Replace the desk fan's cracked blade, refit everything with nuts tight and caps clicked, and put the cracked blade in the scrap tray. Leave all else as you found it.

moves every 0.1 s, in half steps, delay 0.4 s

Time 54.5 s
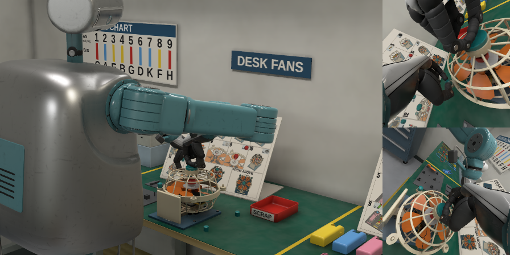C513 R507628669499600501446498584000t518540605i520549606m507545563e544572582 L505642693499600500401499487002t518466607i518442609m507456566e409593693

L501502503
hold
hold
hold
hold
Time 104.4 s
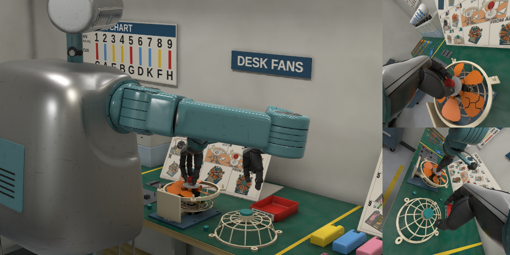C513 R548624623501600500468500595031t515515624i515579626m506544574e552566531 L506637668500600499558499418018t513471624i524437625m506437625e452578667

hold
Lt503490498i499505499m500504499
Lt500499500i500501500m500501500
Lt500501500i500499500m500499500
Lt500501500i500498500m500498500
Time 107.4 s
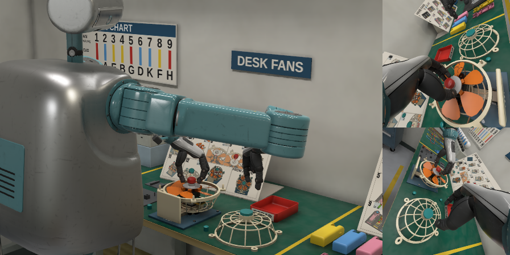C513 R548623623500600500468500595031t515515624i515579626m506544574e552566531 L506637668499600501400499508035t515479624i524429625m507428625e423557697

L498502499500558500500e492580499
L500500500500560500500e506578487
L500500500500580500500e531570470
L498502499500600500500
L498502499500612500500
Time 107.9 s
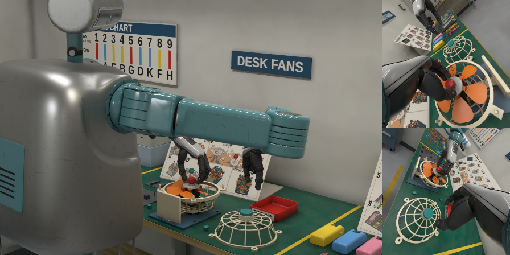C513 R548624623500600500468500595031t515515624i515579626m506544574e552567531 L507637668500600500415499553035t515479624i524429625m507428625e422566697

L501500498500606500500
L501498498500568500500
L501498498502528501500
hold
Lt500498500i500503500m500503500
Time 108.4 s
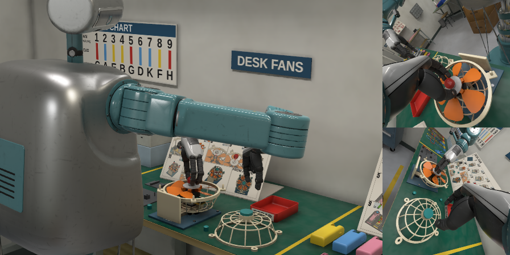C513 R548624623501600500469500595031t515515624i515579626m506544574e552566531 L506637668500600500480501598035t515479624i524429625m507428625e439577684

Lt500496500i500505500m500505500
hold
Lt500497500i500505500m500505500
Lt500497500i500505500m500505500
Lt500497500i500505500m500505500
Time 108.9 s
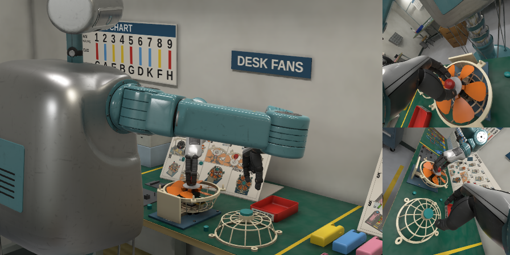C513 R548624623500600500468500595031t515515624i515579626m506544574e552566531 L506637668500600499501501600033t515478624i524430625m507430625e443576680

Lt499497500i500500499m500501500
Lt500498500i500502499m500502499
Lt500491498i499505499m499505498
Lt501485496i498509498m499508497
L499500502500492500500t501484495i498510497m499509496
L501500503500456500500t502483495i498511497m500509496
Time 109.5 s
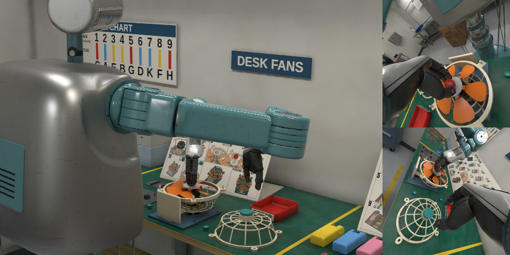C513 R548624623500600500468500595031t515515624i515579626m506544574e552566531 L506637668500600500501500600022t515473624i524435625m507436625e443576680

L501500503500416500500i499511497e414500569
L499500502501396498500m500508497
L499500502500394500500
L501500503498406499500e437466542
L501500503499420497500
L499500502501428498500
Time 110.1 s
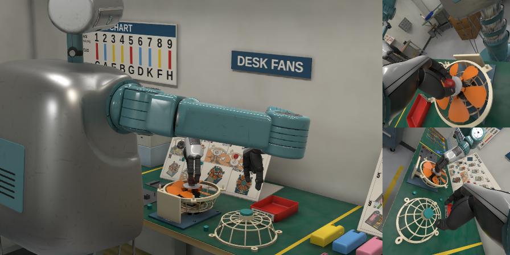C513 R548623623500600500468500595031t515515624i515579626m506544574e552566531 L507637668499600501462499593019t515471624i524437625m507438625e429576691

L499500502500430500500e491450509
L499500502498434499500
L500500500498436499500
L500500500500432500500
L500500500500416500500
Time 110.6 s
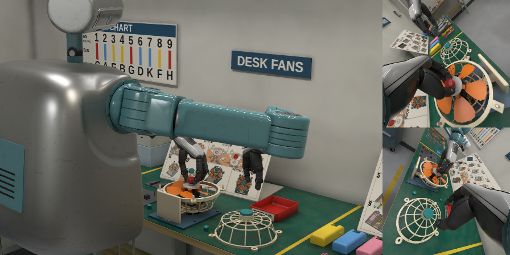C513 R548624623500600500468500595031t515515624i515579626m506544574e552566531 L507637668500600501409499540019t515471624i525437625m507438625e420565698

L502500501500402500500e530532483
L501500503500392500500
L501500503500388500500e566528460
L501500503502388501500
L500500500502388501500
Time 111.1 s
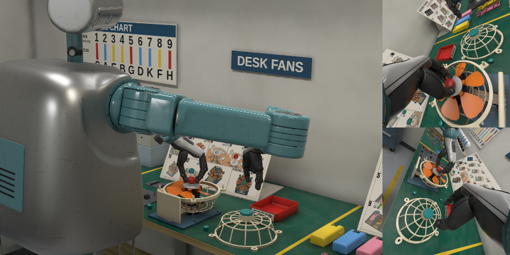C513 R548624623500600500468500595031t515515624i515579626m506544574e552566531 L507637668500600500403499475019t515471624i525437625m507438625e422569696

L500500500502388501500e572530432
L500500500501388503500t504482495m499506498e570518428
L500500500499390502500e568504428
L498500499499390502500
L498500499502388501500e558496425
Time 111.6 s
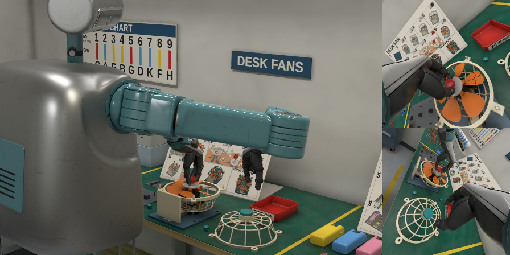C513 R548623623501600500469500595031t515515624i515579626m506544574e552566531 L507637669501600499468500405018t514472624i525438625m507439625e439577683

L499502497501398503500e552480429
L500496500500438500500
L501492503
hold
L500498500500500500500
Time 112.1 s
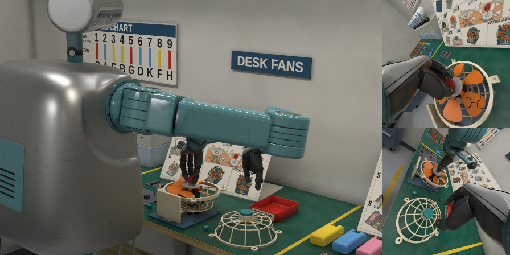C513 R548624623501600500468500595031t515515624i515579626m506544574e552567531 L506637668500600500562500422018t515472624i524438625m506439625e455577664

hold
hold
R497500503
R487504514t500495500i500506500 L500492500e502486501
R472508529t500492500i500509500 L499482502500504500500e500478509
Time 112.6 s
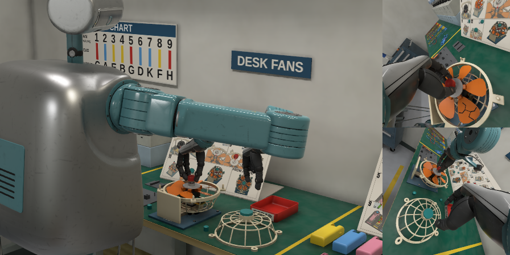C513 R548624623500600500468500595031t515515624i515579626m506544574e552567531 L506635669500600500575500434018t516472624i524437626m506439625e456576663

R454512547 L491468511500520500500i497511496e485470537
R441516563 L479460523500536500500e467468564
R435518572 L466456537500550500500e450460583
R431518574 L455462546499556502500e437452586
R430520573 L448476551499560502500e425458584
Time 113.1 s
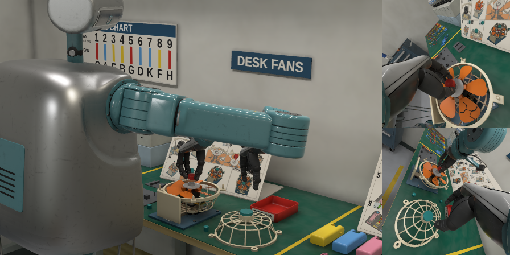C513 R544625627500600500468500595040t515510624i515585626m506544574e553568536 L506633669500600500573500432018t516472624i524437626m506439625e455572666

R430520573 L446494552499560502500e417470577
R430520573 L449522549499560502500e416488565
R430518573 L459544543497560501500e422500552
R433518571 L467560534498560499500t501483494m501505498e429512540
R437518566 L476570524500558500500e438518531
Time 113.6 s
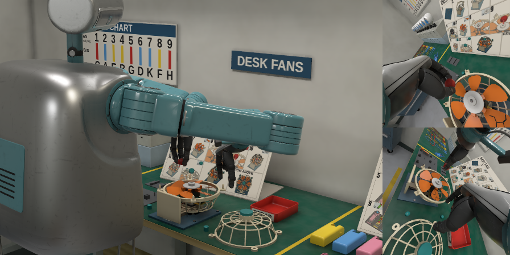C513 R527630646500600499468501595043t515507624i515587626m506544574e552572557 L496624680500600501534500406018t516472624i523437625m506439625e438562688

R449514554 L482576516500558500500e445520524
R462510540 L488578512500560500500
R479504521 L492578507498560499500
L494578504498558499500
L497570503501548498500e476524505
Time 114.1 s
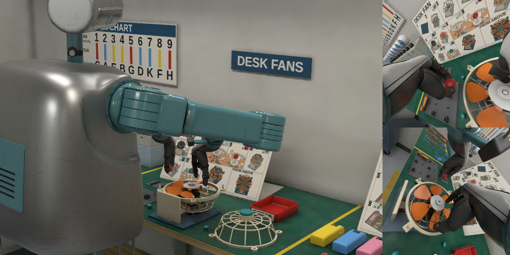C513 R510634664500600499468501595043t515507624i515587626m506544574e545576578 L487638689500600500481500402018t516471624i523437625m507439625e420565698

L499558502501534498500e489520500
L502540501498518499500
L501522503
L500510500
hold
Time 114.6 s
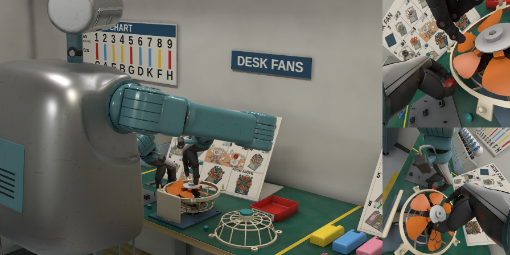C513 R506635668500600500469500595043t515507624i515587626m506544574e544577581 L485657690499600500436500423018t515471623i523437625m507439625e413571700

L500500500501500498500
hold
hold
hold
Lt501491498i499506498m500503499
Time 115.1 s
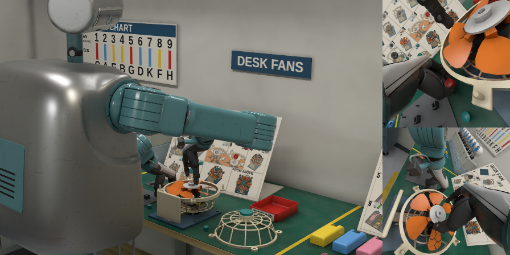C513 R506635668500600500468500595043t515507624i515587626m506544574e544577581 L485662691500600499433499426018t515471623i523437625m507439625e413573699

Lt500499500i500501500m500501500
Lt500501500i500499500m500499500
Lt500501500i500498500m500498500
Lt500501500i500497500m500497500
Lt500502500i500497500m500497500
Lt500507500i500492500m500491500
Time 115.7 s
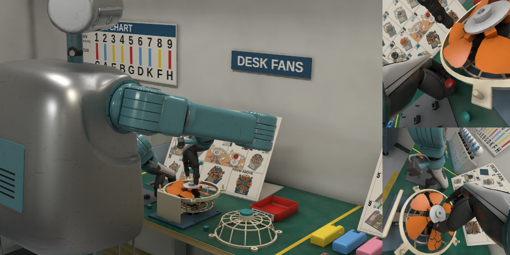C513 R506635668500600500468500595043t515507624i515587626m506544574e544577581 L485662691500600500432500426021t515473624i523436626m507438625e412573699

hold
Lt500504500
Lt500500501i500499500
R502508501 L500496500
R502520501 L500490500
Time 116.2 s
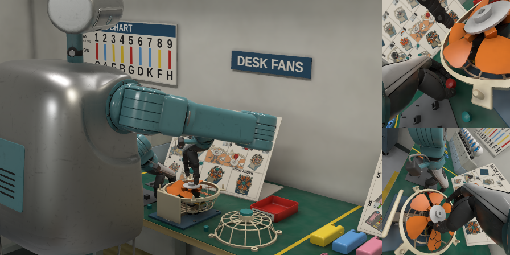C513 R506635668500600500468500595043t515507624i515587626m506544574e544577581 L485662691500600500432500426034t515479624i523429626m507430625e412573699

R502528501 L502482501
R500526500 L502474501
R500520500t500506500i500497500 L496462500
L487450499e487462509
Ri500497500 L477432498
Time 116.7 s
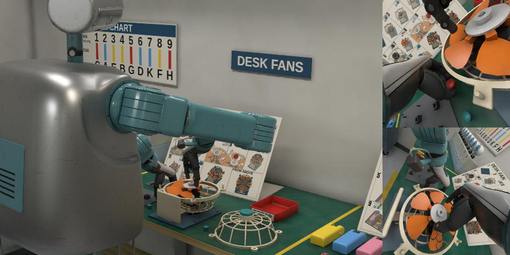C513 R507639669500600500468500595043t515507624i515587626m506544574e543579581 L485660691500600500432500426036t515479625i523427625m507428625e412572700

Rt500504500i500497500 L466412498
Ri500496500 L457400498499498502500
Rt500503500 L453398496e444438508
Rt501498500i500496500 L458410496e448442503
Ri500495500 L466430498e456456500
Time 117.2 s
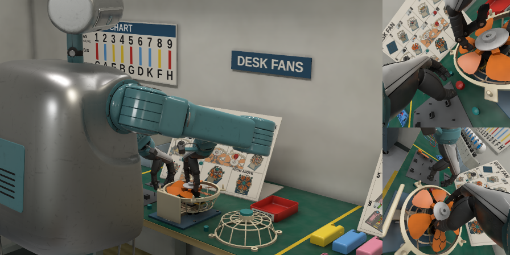C513 R507641669500600500468500595037t515512624i515584626m506544574e543580581 L482647690501600500432500426036t515479625i523427625m507428625e408565702

Ri500495500 L478456501e472474498
Ri500495500 L491480500
R500500500t500501500i500498500
Rt500506500i500495499m500500499
R500494500t500510499i501491498m500500497
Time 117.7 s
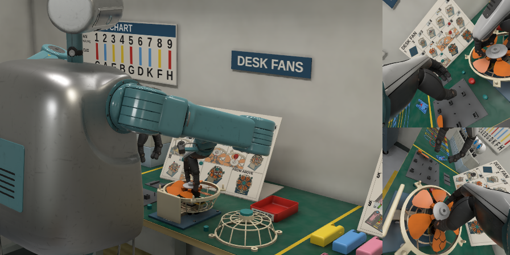C513 R506641669500600500468500595034t515511624i515578626m506544574e543580581 L471624690500600500433500426036t515479625i523427625m507428625e393550704

R500486500t500511499i501489498
R500478500m500500497
R500474500t500511499i501489499m500500497
R500480500m500500497
R500490500m500500497
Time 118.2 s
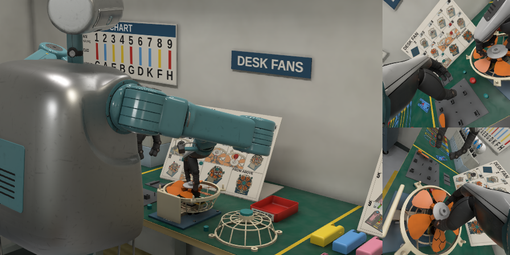C513 R507640669501600500468500595032t515513624i515576625m506544572e543580581 L471623690500600500433499426036t515479625i523427625m507428625e393549704

hold
Rt501511499i501489498m500500497
hold
Rm500500497 Lt500501500
Lt500504500i500495501m499504498
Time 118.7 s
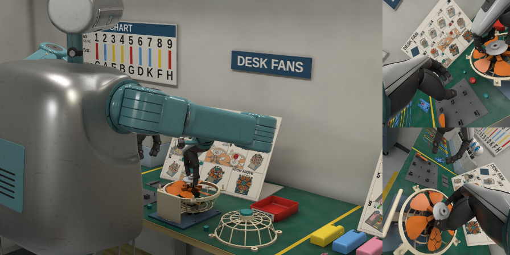C513 R506636669500600500468500595031t515513624i515575626m506544568e544578581 L471623690500600499433499426036t515479625i523427625m507428625e393549704

Lt500514501i498484502m498517487
Rm500501498 Lt500525500i495474500m499527469
Lt500528498i493474497m500524460
Lt500521497i494483496m501512467
Lm501503482
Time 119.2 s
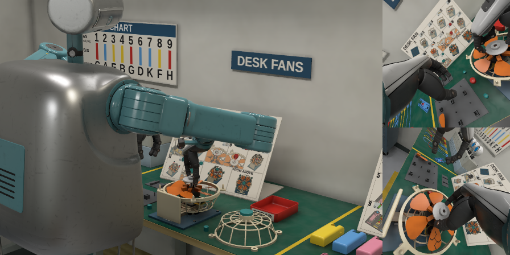C513 R506636669500600500468500595032t515513624i515575625m506544564e544578581 L471623690500600499433499426040t515483625i523421627m506434621e393549704

Lm501501493
Lm500500495
Lm500499496
hold
hold
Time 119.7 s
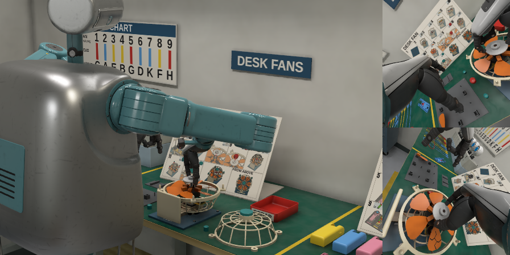C513 R506636669500600500468500595032t515513624i515575625m506545563e544578581 L471623690500600499433499426070t515512623i516395624m506457578e393549704

R501498498 L503500499t500498501i499501501
R512490488 L515504491t500489502i499513502
R525480474 L531510479t500483502i499518502
R545476454e528478447 L553516465t500488501i500515501
R558476439e534474430 L568522456t500492500i500511500
R567478429e533478418 L577524451i500510500
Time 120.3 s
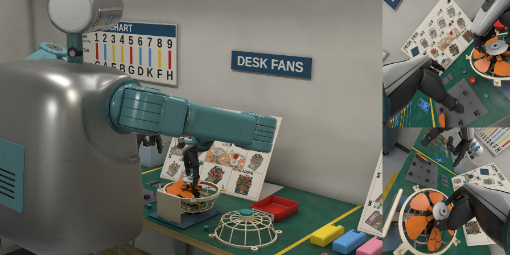C513 R507636668500600500468500595032t515513624i515575625m506545563e544577580 L471623690500600499433499426071t515512623i515395624m506456574e394550704

R569480426499500502500e527484411 L580526448t500498498i500511500
R569482426e520482412 L583526447501500498500t500493499i500511500
R569484424e515482414 L581524447t500490500i500512500
R571484425e509482416 L578524449t500489500i500513500
R570484427 L573524454t500489500i500507500
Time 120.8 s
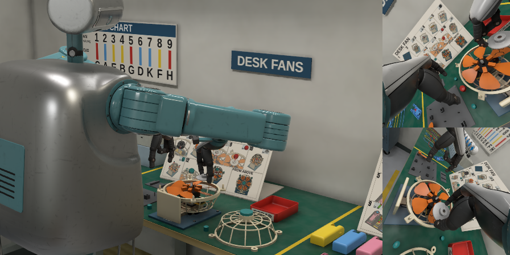C513 R520630654501600500469500595032t516513624i515575625m506545563e552572561 L487628680499600499433499426043t515496625i515419626m506456574e416554700

R568486428 L561518462t500490500i500507500
R564488430 L542514471t500490500
R554490443 L522506486t500489500
R538494460 Lt500498499i500504499
R521496479 L502500501t500495499i501507498m500500498
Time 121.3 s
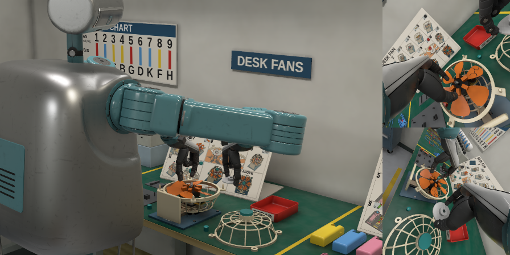C513 R538625634500600500469500595032t516513624i515575625m506545563e553568539 L507635666500600500433499426022t515482625i515434626m506456574e437561688

Lt500496500i500500499m500500501
Lt500497500i500501500m500500501
Lt501495499i501503499m500500499
Lt500499500i500498501m499500500
L497508501t500499501m500500501e500496500
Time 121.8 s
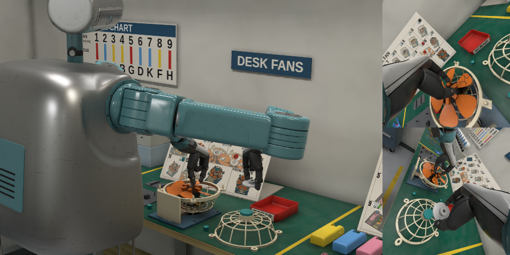C513 R549623623500600500469500595032t515513624i515575625m506545563e552567530 L511636664500600500433500426008t515472624i516442625m506456573e439562686

L497520501t500500501m500500501
L499528502
Rt499512499 L500530500
L500524500
L500512500
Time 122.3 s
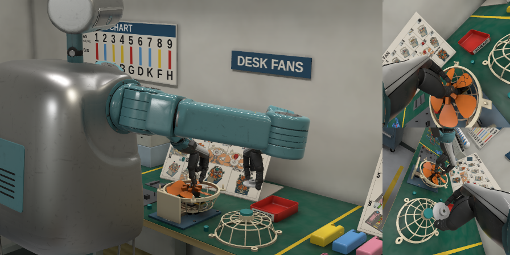C513 R549623623500600500469500595032t516513624i515575625m506545563e552567530 L511637664500600500433500426006t515469624i516440625m506456574e439562686

hold
hold
Lt500494500i500506500
hold
Lt500494500i501506500
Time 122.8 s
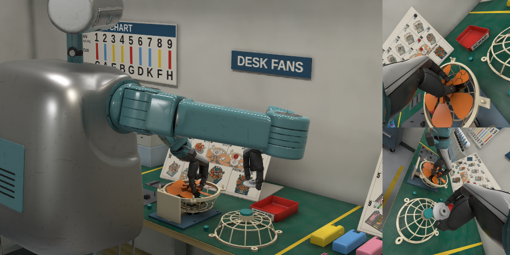C513 R549623623500600500469500595032t514513624i515575625m506545563e552567530 L511643664500600500433500426006t515468625i516439626m506456574e440565686

Lt500497499i501504499
L500494500t500493497i501508497m500500498
Rt501512499 L500484500t501488495i502512495m500500497
L500474500t501487495i502512495m500500497
L500468500t501487496m500500497
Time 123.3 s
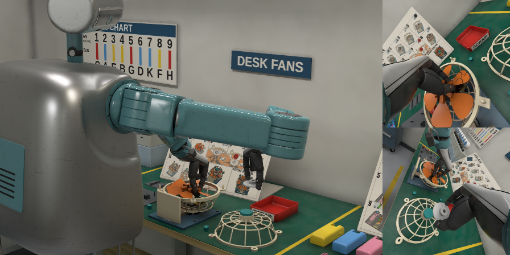C513 R549623623500600500469500595032t514513624i515575625m506545563e552567530 L511643664500600500433500426001t515465625i516442627m506456574e440565686

L500472500i502512496m500500497
Lm500500497
hold
Lm500500497
hold
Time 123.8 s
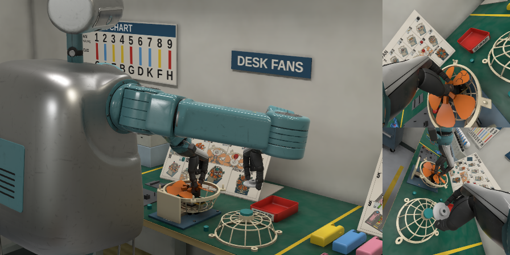C513 R549623623500600500469500595032t514513624i515575625m506545563e552567530 L511637664500600500433500426000t515464624i516443625m506456570e439562687

L499496502500498500500
L496478505500484500500t502488496m500500497e506484496
L489460510501468498500e506476496
Rt502512499 L470458524499454497500e497480503
L450468539499444497500m500499498e483488514
